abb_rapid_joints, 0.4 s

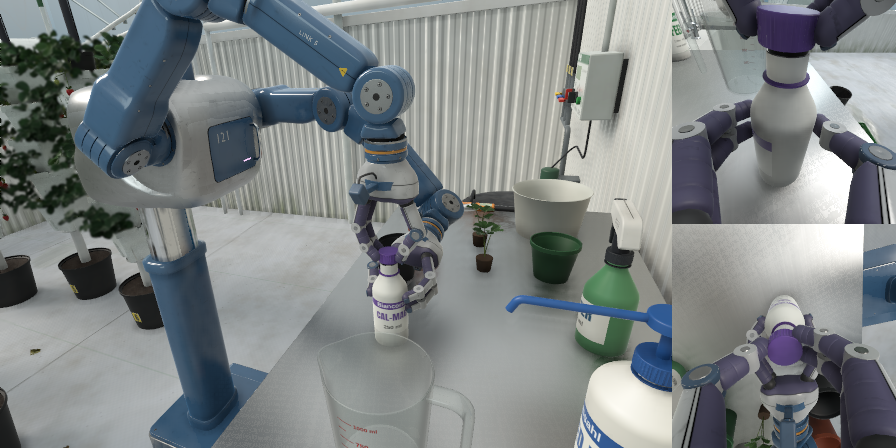R joints 141 -5 87 5 -54 -169, 594 -192 169, -1 0 -100, -98 18 0, 22, tips 0 -21 145, 12 16 146, -12 20 146. L joints 99 -20 52 87 -74 -43, 594 -183 85, -17 -95 -27, -98 18 0, 49, tips 0 33 145, 12 -33 146, -12 -34 146. Torso joints 779. Camera 760 -716 451, -40 83 -39, 91 40 -8
T_ROB_R: MoveAbsJ [141.4,-5.2,86.7,4.8,-53.9,-169.0], vmax, fine, tool0;
T_ROB_R: g_MoveTo 22.2;
T_ROB_R: Set_thumb [0.0,-21.2,144.7];
T_ROB_R: Set_index [11.5,15.7,145.6];
T_ROB_R: Set_middle [-11.5,20.5,146.3];
T_ROB_L: MoveAbsJ [99.0,-20.2,52.1,87.2,-73.8,-42.6], vmax, fine, tool0;
T_ROB_L: g_MoveTo 49.2;
T_ROB_L: Set_thumb [0.0,32.7,144.8];
T_ROB_L: Set_index [11.5,-32.9,146.3];
T_ROB_L: Set_middle [-11.5,-34.3,146.2];
Set_torso [779.0];

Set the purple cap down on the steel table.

T_ROB_R: MoveAbsJ [146.4,1.9,93.8,-2.1,-51.9,-168.3], vmax, fine, tool0;
T_ROB_R: g_MoveTo 7.4;
T_ROB_R: Set_thumb [0.0,6.5,132.1];
T_ROB_R: Set_index [11.5,-1.7,138.1];
T_ROB_R: Set_middle [-11.5,-4.9,135.9];
T_ROB_L: MoveAbsJ [99.0,-20.3,52.0,87.2,-73.7,-42.6], vmax, fine, tool0;
T_ROB_L: g_MoveTo 34.6;
T_ROB_L: Set_thumb [0.0,17.7,140.3];
T_ROB_L: Set_index [11.5,-19.9,143.3];
T_ROB_L: Set_middle [-11.5,-21.3,143.7];
